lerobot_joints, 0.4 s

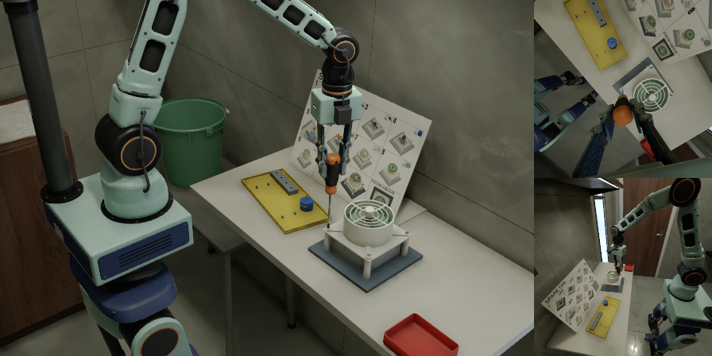R joints 5 18 -19 110 6 53 86, 437 -159 251, 0 -1 -100, 93 -38 0, 33. Torso joints 445. Base. Camera -381 -992 955, 51 67 -54, 80 -61 0
{"j1.pos": 5.1, "j2.pos": 17.6, "j3.pos": -18.6, "j4.pos": 110.2, "j5.pos": 6.2, "j6.pos": 53.0, "j7.pos": 85.6, "grip.pos": 24, "t1.pos": 445.4, "forward.pos": 0.0, "left.pos": 0.0, "turn_left.pos": 0.0}

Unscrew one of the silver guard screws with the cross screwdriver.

{"j1.pos": 12.8, "j2.pos": 17.1, "j3.pos": -9.6, "j4.pos": 110.5, "j5.pos": 3.2, "j6.pos": 52.4, "j7.pos": 35.6, "grip.pos": 0, "t1.pos": 445.2, "forward.pos": -0.2, "left.pos": 0.1, "turn_left.pos": 0.0}
